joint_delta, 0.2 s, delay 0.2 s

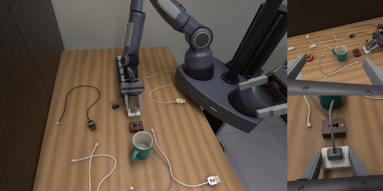R joints 37 44 13 115 57 23 33, 447 -192 45, 34 62 -70, 88 -48 0, 50. L joints 1 -29 -7 135 41 38 88, 348 179 380, 69 -55 -47, -69 -71 -18, 110. Torso joints 566. Base. Camera 795 229 709, -48 -50 -73, -77 63 8

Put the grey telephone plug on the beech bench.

R500501500500500500500460 B500500500
